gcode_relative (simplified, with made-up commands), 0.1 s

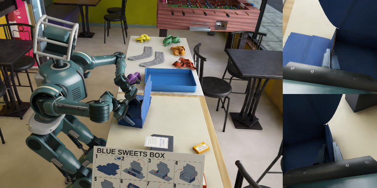R 442 -48 46, 71 -1 -70, -6 -100 -4, 20. L 460 156 33, 66 -6 -75, -7 -100 1, 2. Base. Camera 626 -1171 964, -10 84 -54, 99 14 3

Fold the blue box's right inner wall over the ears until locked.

T1 G91 G1 X0.0 Y-0.1 Z-0.5 A0.0 B-0.1 C0.0 S0.4
T2 G91 G1 X-0.9 Y-0.2 Z1.8 A0.0 B0.0 C0.0 S0.0
